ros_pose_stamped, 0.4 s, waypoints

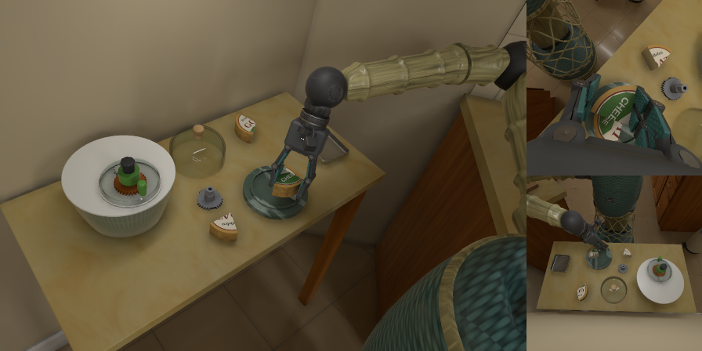R 545 24 920, -24 36 -90, 82 57 0, 55. Camera 75 480 1621, 53 -43 -73, -50 -86 14
pose: {position: {x: 0.5452, y: 0.0238, z: 0.9204}, orientation: {x: -0.451, y: -0.865, z: -0.104, w: 0.195}}
gripper: {position: 0.0548}

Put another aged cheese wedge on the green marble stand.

pose: {position: {x: 0.5517, y: 0.0210, z: 0.8958}, orientation: {x: -0.461, y: -0.859, z: -0.106, w: 0.193}}
gripper: {position: 0.0506}
